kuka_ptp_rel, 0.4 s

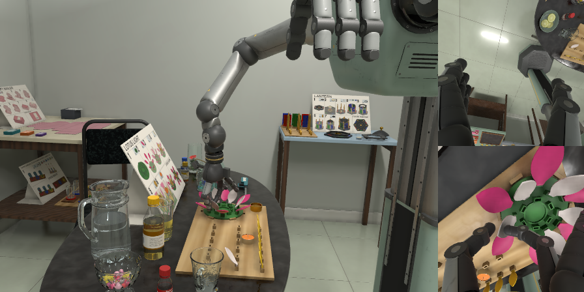R joints 67 57 -115 98 -52 -19 -100, 376 -372 64, -6 -8 -100, -66 -75 10, 13, tips 0 -34 145, 23 101 130, 0 -4 137, -23 103 129. L joints 4 133 5 124 -69 40 -138, 376 414 550, 0 0 -100, 0 -100 0, 126, tips 0 76 145, 23 -74 147, 0 -74 147, -23 -74 147. Torso joints 882. Base. Camera 537 823 530, -14 -97 -22, -99 13 3

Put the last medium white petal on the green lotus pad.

R: PTP_REL {A1 0.70, A2 0.24, A3 0.35, A4 0.84, A5 -1.11, A6 0.02, A7 0.63}
R: GRIP(14.6)
